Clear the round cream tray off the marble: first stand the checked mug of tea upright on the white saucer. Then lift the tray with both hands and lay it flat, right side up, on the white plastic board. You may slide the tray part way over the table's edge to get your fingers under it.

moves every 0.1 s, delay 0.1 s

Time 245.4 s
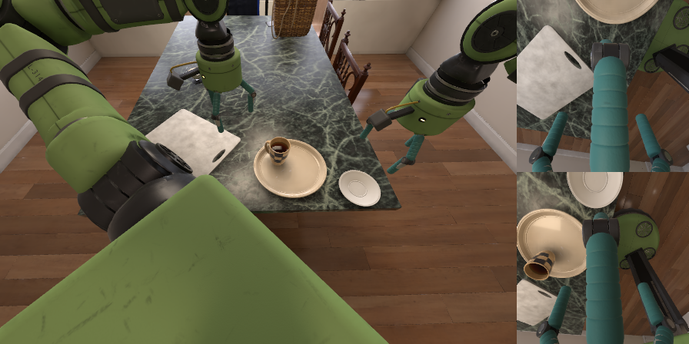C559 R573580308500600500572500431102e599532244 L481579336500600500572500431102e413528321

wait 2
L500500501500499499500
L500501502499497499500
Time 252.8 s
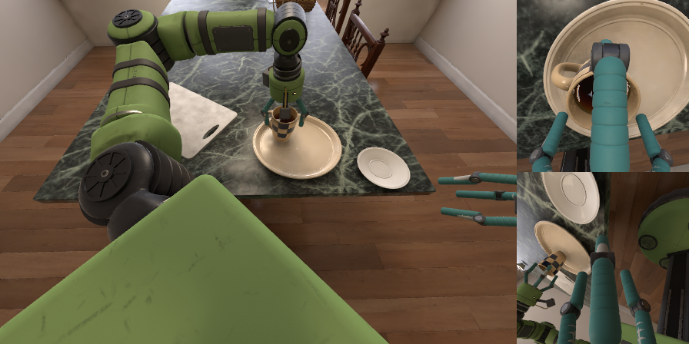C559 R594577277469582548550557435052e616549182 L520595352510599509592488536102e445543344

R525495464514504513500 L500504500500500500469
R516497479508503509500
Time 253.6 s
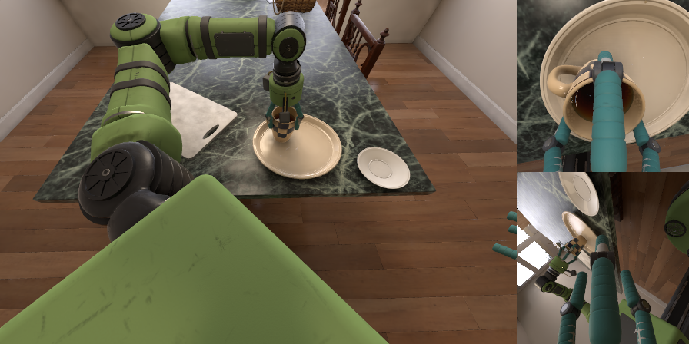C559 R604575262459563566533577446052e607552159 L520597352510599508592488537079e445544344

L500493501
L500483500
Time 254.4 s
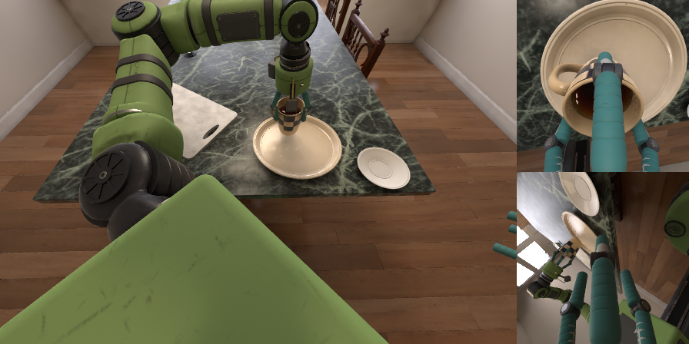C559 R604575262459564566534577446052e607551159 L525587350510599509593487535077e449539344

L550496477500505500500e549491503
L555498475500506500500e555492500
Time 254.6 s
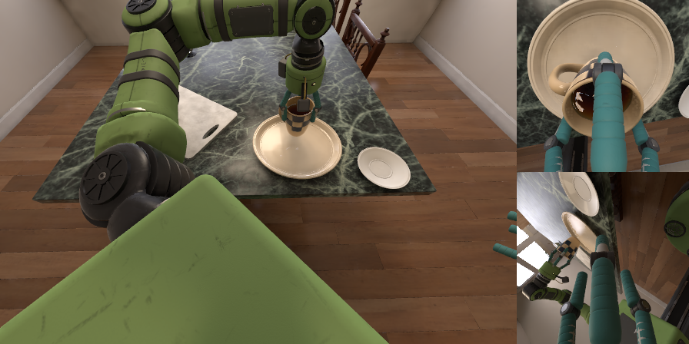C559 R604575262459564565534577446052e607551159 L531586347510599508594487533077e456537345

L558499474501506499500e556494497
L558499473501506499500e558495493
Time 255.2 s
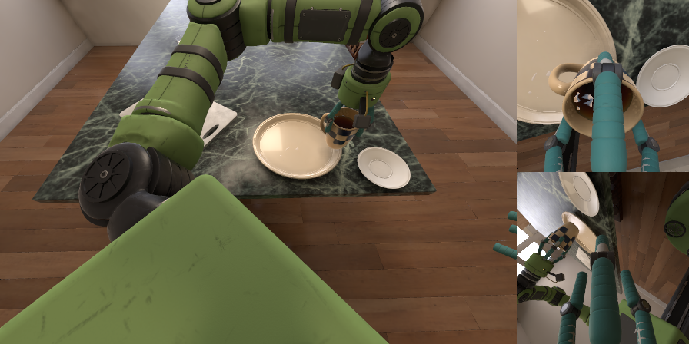C559 R604575262459564565534577446052e607551159 L560586334511599507596487523077e485534342

L558498474500506500500e556500472
L554499475501506500500e551501470
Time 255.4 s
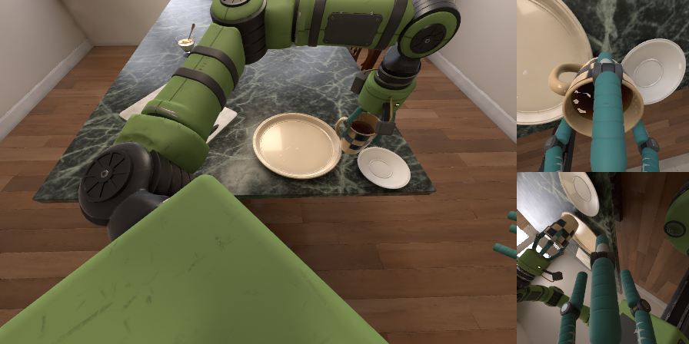C559 R604575262459564565534577446052e607551159 L571586329511599507597487520077e495534338

L549501477501505499500e545502470
L541506481501504499500
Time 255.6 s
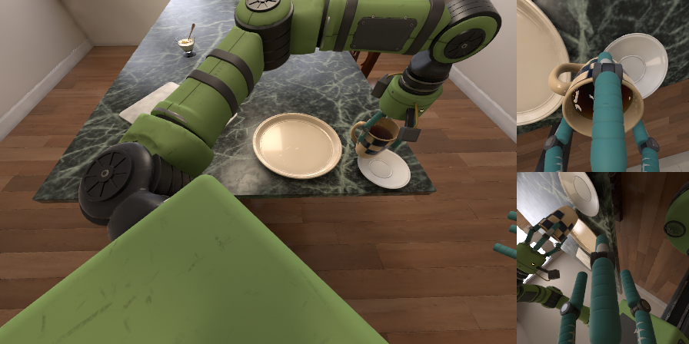C559 R604575262459564565534577446052e607551159 L580586325511599506598488517077e505534333

L532510486500503499500
R499500500 L522511491
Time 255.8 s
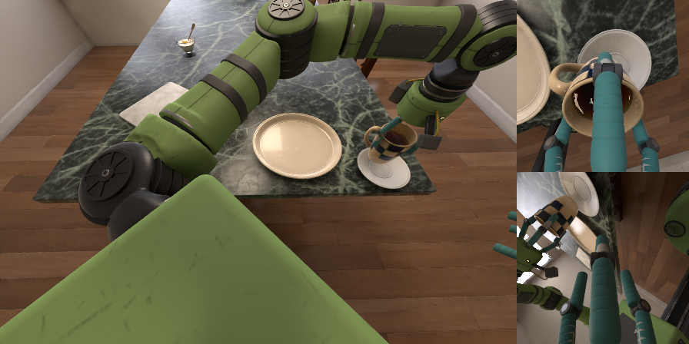C559 R604575262459564566534577446052e607551159 L588587321512599506598487514077e512535328

L514509495
L507505497501501500500
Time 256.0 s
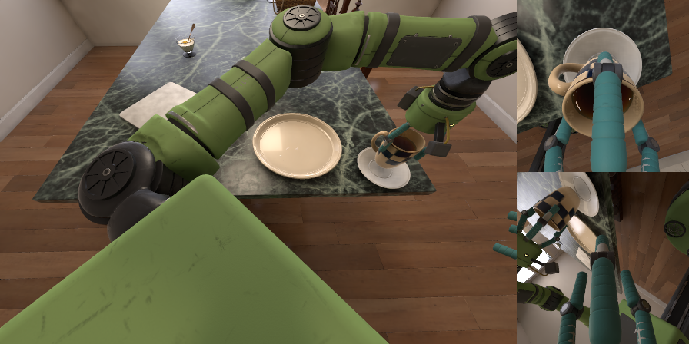C559 R604575262459564566534577446052e607551159 L593589319512599506598487513077e516537325

hold
hold
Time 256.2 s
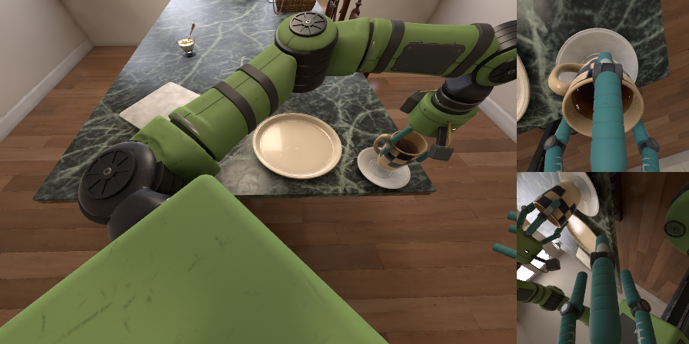C559 R604575262459564565534577446052e607551159 L595591319512599506598487512077e518538323

hold
hold
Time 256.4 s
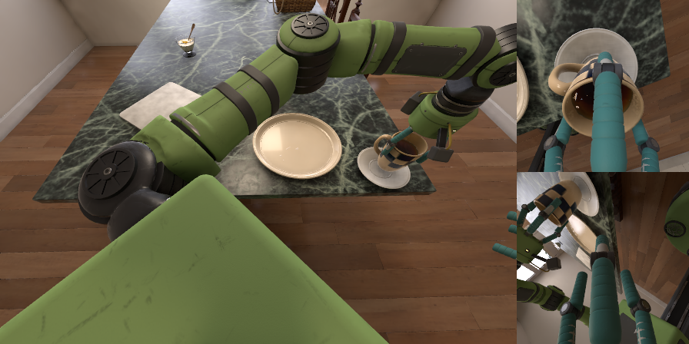C559 R604575262459564566534577446052e607551159 L595591318512599507598487512077e518538323

hold
hold
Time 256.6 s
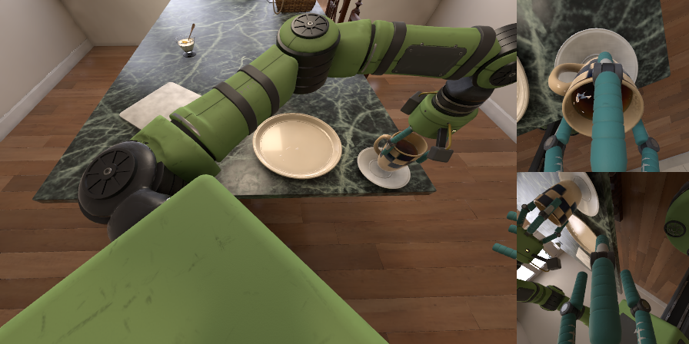C559 R604575262459564565534577446052e607551159 L595591318512599507598487512077e518538323

L499497500
hold
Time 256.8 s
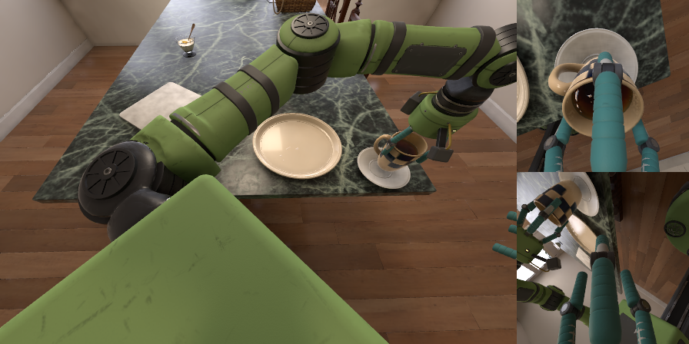C559 R604575262459564566534577446052e607551159 L595591318512599507598487512077e518538323

hold
hold
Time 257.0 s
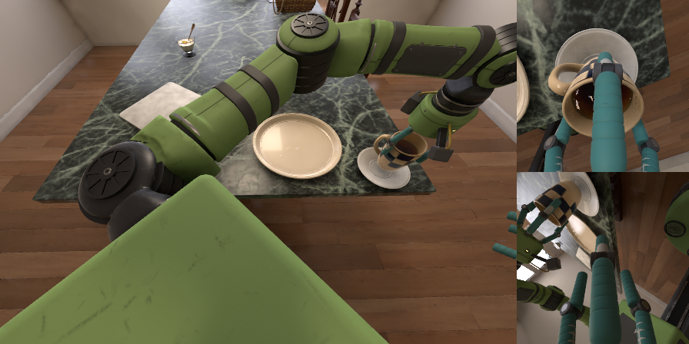C559 R604575262459564566534577446052e607551159 L595591319512599507598487512077e518538323

hold
hold
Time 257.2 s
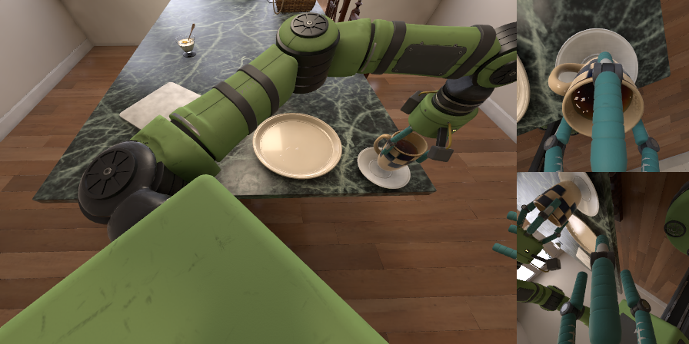C559 R604575262459564566534577446052e607551159 L595591319512599507598487512077e518538323

hold
hold
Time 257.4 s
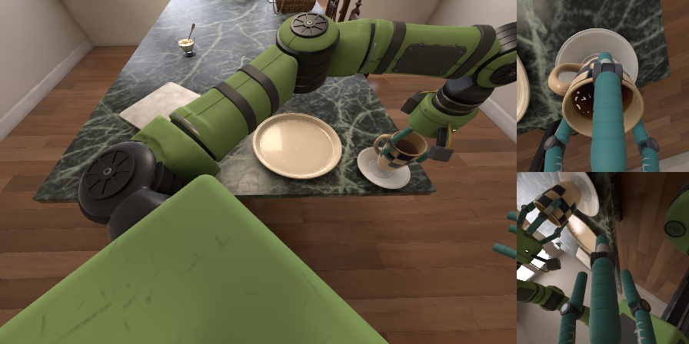C559 R604575262459564566534577446052e607551159 L595591319512599507598487512077e518538323

hold
hold
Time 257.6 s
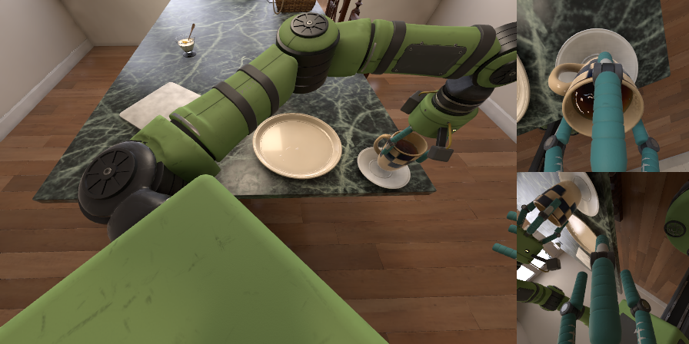C559 R604575262459564566534577446052e607551159 L595591319512599507598487512077e518538323

L500500500
L500503500
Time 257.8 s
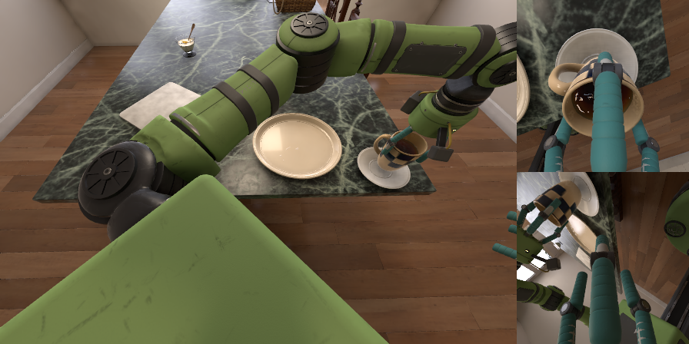C559 R604575262459564566534577446052e607551159 L595591319512599507598487512077e518538323

L500508500
L499511500
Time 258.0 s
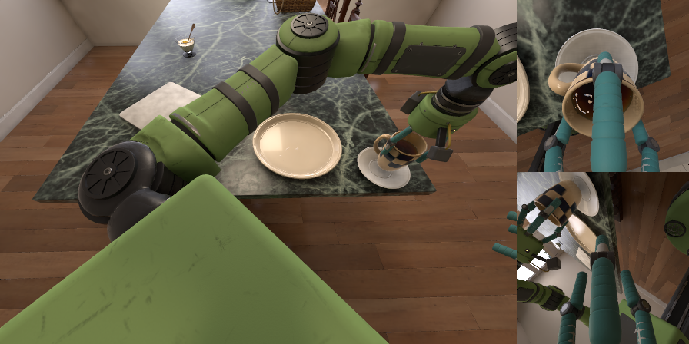C559 R604575262459564566534577446052e607551159 L595591319512599507598487512077e518538323

L499512501
L500511501
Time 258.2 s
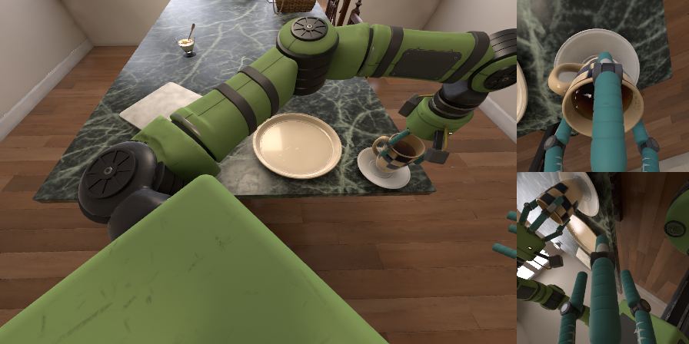C559 R604575262459564566534577446052e607551159 L595593319512599507598487512077e518539323

L500508501
L500506500500500500525
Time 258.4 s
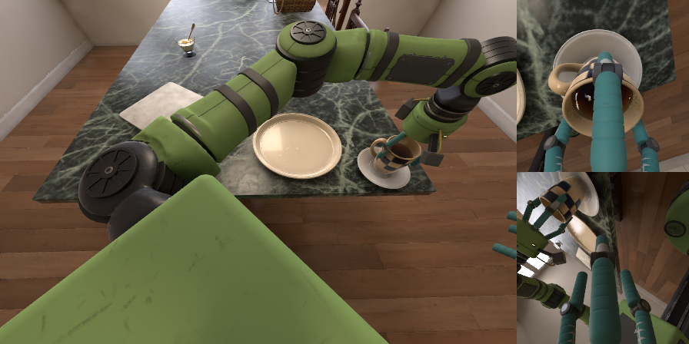C559 R604575262459564565534577446052e607551159 L595595319512599507598487512077e518540324

hold
hold
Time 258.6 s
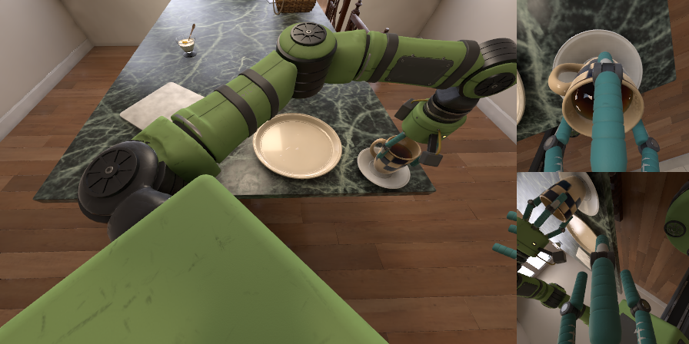C559 R604575262459564566534577446052e607552159 L595596319512599507598487512080e519541324

hold
hold
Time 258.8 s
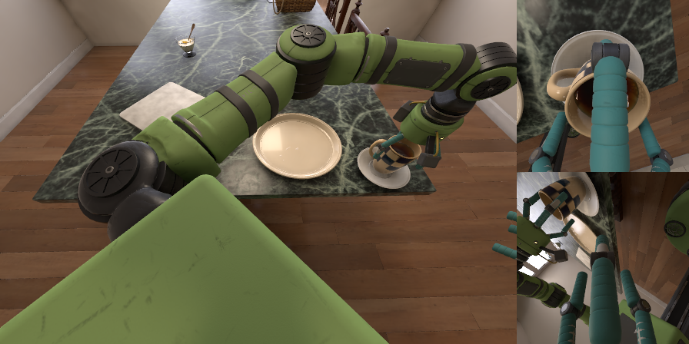C559 R604575262459564565534577446052e607551159 L595597319512599506598487512102e518541324

hold
hold
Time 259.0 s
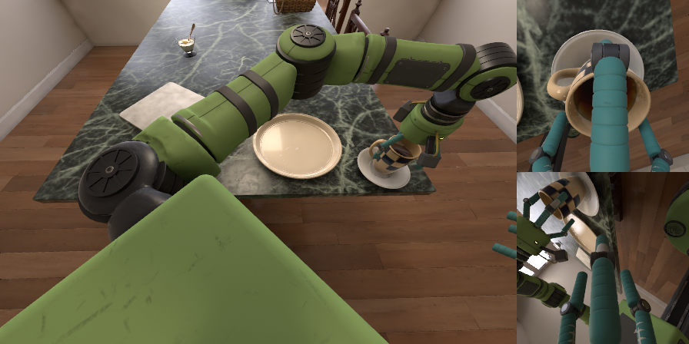C559 R604575262459564566534577446052e607551159 L595597319512599507598487512102e519541324

hold
L500500500
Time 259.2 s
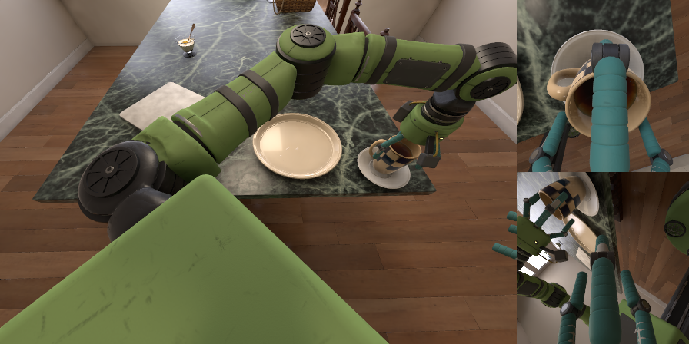C559 R604575262459564566534577446052e607551159 L595597319512599507598487512102e518541324

hold
L501501500
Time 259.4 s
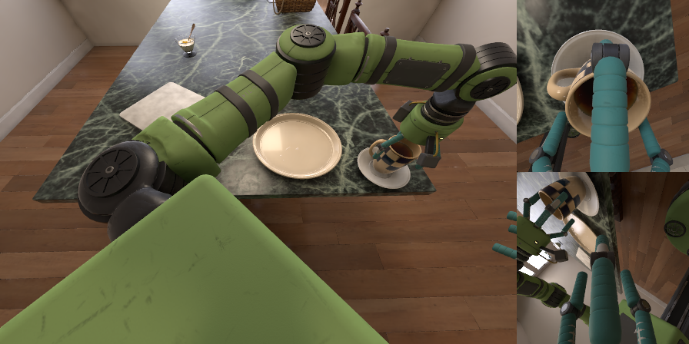C559 R604575262459564566534577446052e607551159 L595597319512599507598487512102e518541324

hold
hold
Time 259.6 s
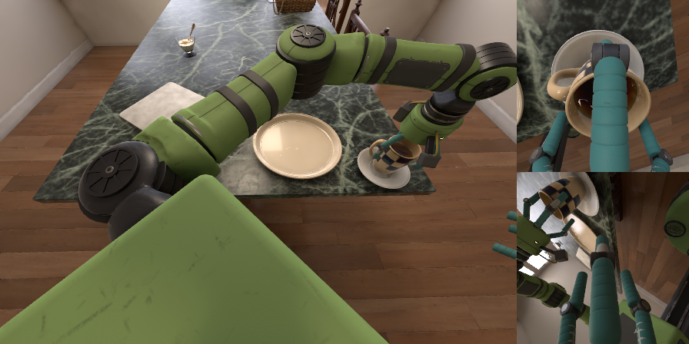C559 R604575262459564566534577446052e607551159 L595597319512599507598487512102e518541324

L500500500
hold
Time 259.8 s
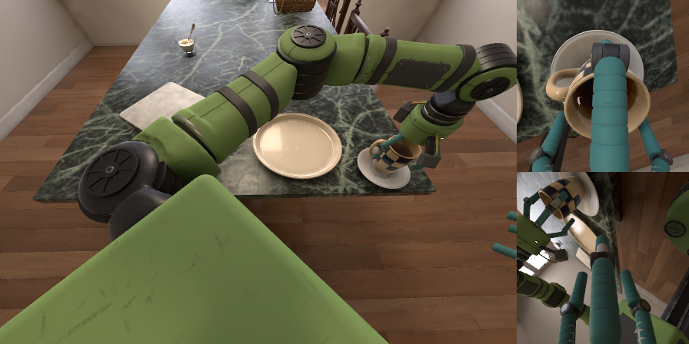C559 R604575262459564566534577446052e607551159 L595597319512599507598487512102e519541324

hold
L499494500
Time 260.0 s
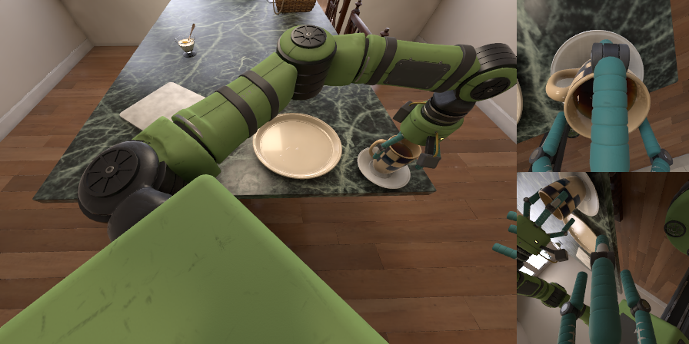C559 R604575262459564566534577446052e607551159 L595597319512599507598487512102e519541324

L498487500
L496474500
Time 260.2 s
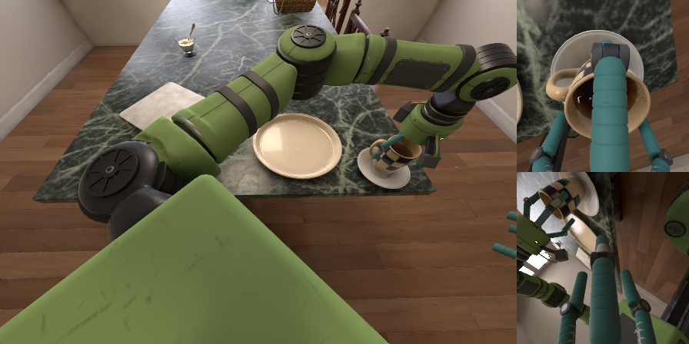C559 R604575262459564566534577446052e607551159 L595597319512599507598487512102e519541324

L492464502499500499500e490479504
L482462508498500499500
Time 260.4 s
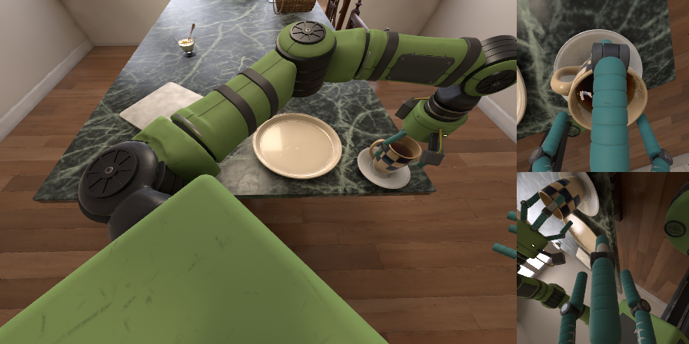C559 R604575262459564566534577446052e607551159 L594593319512599506598487512102e518539324

L470467516497501499500
R499500501 L458481525496501500500
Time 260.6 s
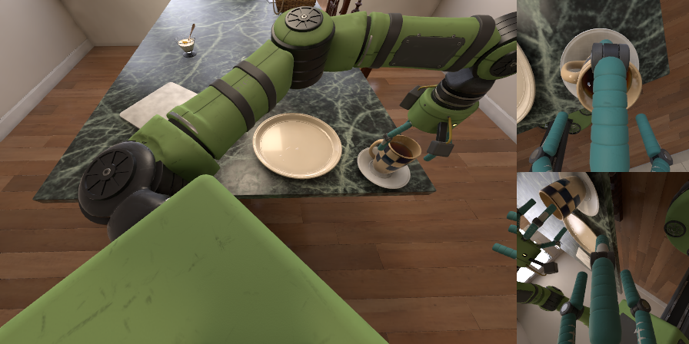C559 R604575262459564566534577446052e607551159 L592586320513599506598487512102e515535325

R497501503 L448495531495501500500
R491505509 L443507535495501500500
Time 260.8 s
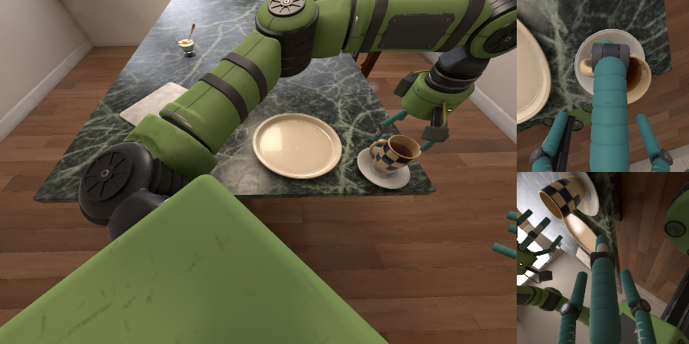C559 R604575262459564566534577446052e607552159 L586582324513599504598486511102e509533330

R483509517 L440512537494501499500e437511533
R472514527 L440514537494501499500e437512527
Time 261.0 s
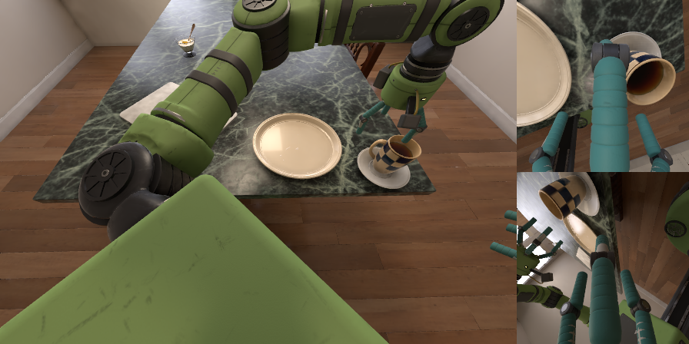C559 R603575263459564566534577446052e607552159 L576582329514599501598486511102e499535337

R462518536e513503527 L439515538494501499487e437512521
R455522543 L439515537494501500500
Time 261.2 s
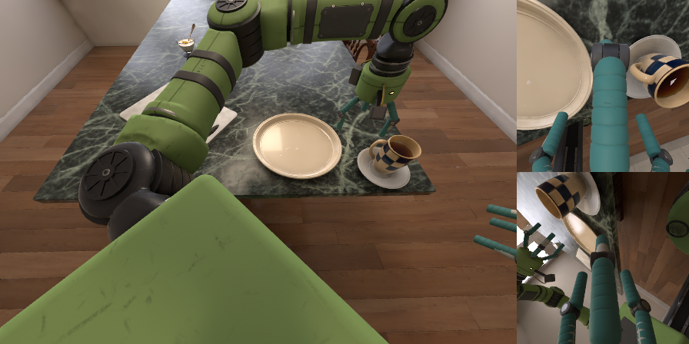C559 R599577267459564566534577446052e609552162 L566585336515599497598486511102e488537342

R452523546 L440515538494501500471
R451523547500500500500 L440515537494501500500
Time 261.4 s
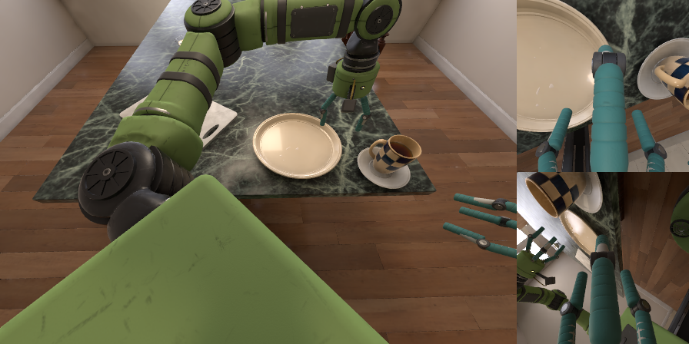C559 R592581274459564565534577446052e612553167 L556587342515599494598485511088e477539345

R450523547 L440515538495501500473
R450524547500500499500 L439514537495501499500
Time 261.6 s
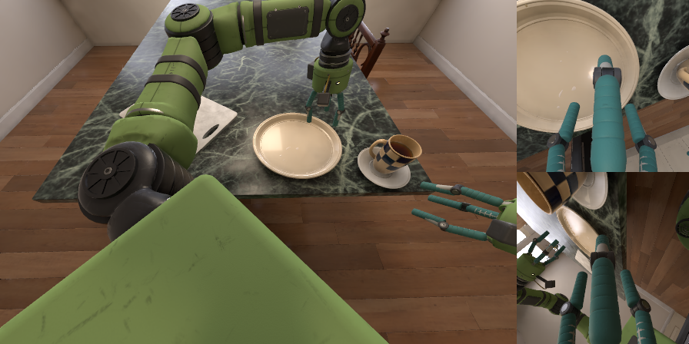C559 R583585282459564565534577446052e615554175 L545590349516598490598486511069e467542346

R450524547e507508565 L440514537495501499500e452510496
R451523547e502508567 L441514537494501499500e458508494
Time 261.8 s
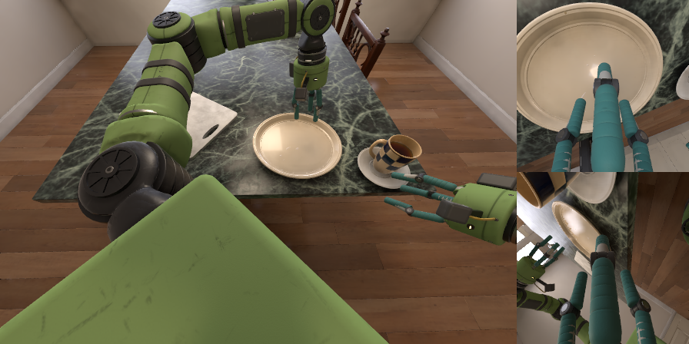C559 R575589290459564565534577445052e617556186 L535592355516598487598485511052e458544346

R453522545500500500500 L444514535495501500500e465506493
R460519539 L451512530495501500500
